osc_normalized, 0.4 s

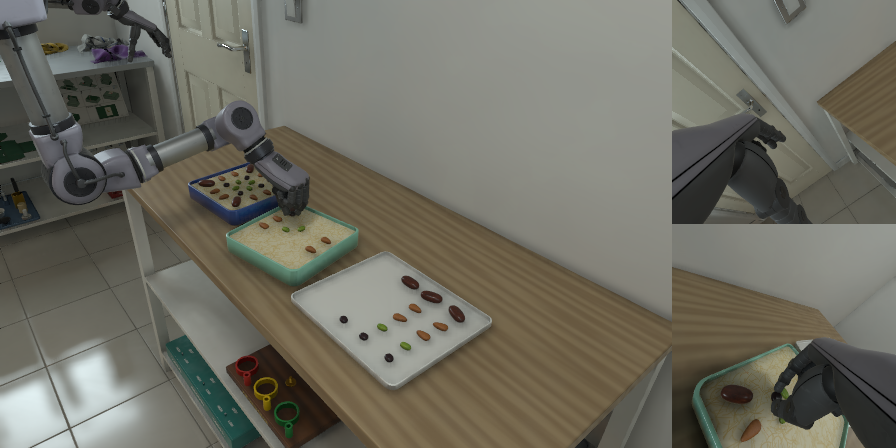R 446 -368 71, 0 0 -100, 61 -79 0, 1, tips 15 34 124, 21 57 125, 5 43 71, -11 40 63, -27 38 57. L 454 443 250, 0 0 -100, -100 0 0, 96, tips 15 12 123, 26 -105 124, 5 -106 125, -16 -106 122, -40 -102 103. Base. Camera -67 -1195 613, 52 68 -51, 80 -60 1

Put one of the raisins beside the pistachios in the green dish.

[-0.002, -0.005, -0.107, 0.000, 0.000, 0.000, 0.99, 0.000, 0.000, 0.000, 0.000, 0.000, 0.000, 0.000, 0.000, 0.000, 0.000, 0.000, 0.000, 0.000, 0.000, 0.000, 0.000, 0.000, 0.000, 0.000, 0.000, 0.000, -1.00, 0.000, 0.000, 0.000, 0.000, 0.000, 0.000, 0.000, 0.000, 0.000, 0.000, 0.000, 0.000, 0.000, 0.000, 0.000, 0.000, 0.000, 0.000]
